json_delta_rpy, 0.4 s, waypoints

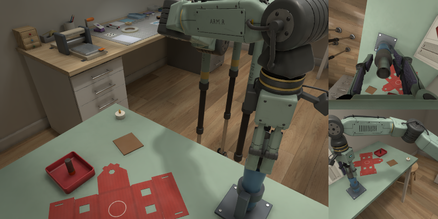R 606 478 181, 0 0 -100, 86 51 0, 53. Base. Camera 951 633 516, -49 -66 -57, -79 61 -3

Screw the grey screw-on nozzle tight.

{"arm": {"position": {"x": 0.8, "y": 0.1, "z": -0.8}, "rotation": {"roll": 0.0, "pitch": 0.0, "yaw": 51.4}}, "base": {"forward": 0.0, "left": 0.1, "turn_left": 0.0}}
